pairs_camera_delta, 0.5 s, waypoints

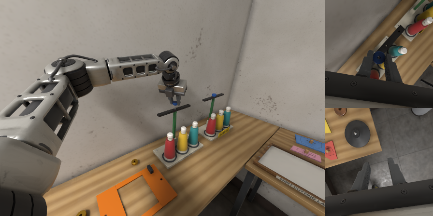R 772 289 -18, 22 82 53, 51 36 -78, 38. L 61 -29 587, 20 62 76, 91 18 -38, 25. Base. Head 35 25. Camera 1265, 0 -91 -42

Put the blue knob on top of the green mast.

R: position x=+0 y=+0 z=+0 rotation rx=+0.1 ry=+0.0 rz=+0.0 | L: position x=+1 y=+13 z=+8 rotation rx=+0.1 ry=+0.0 rz=+0.0 grip=-24 | base forward=+0 left=+0 turn_left=+0.0
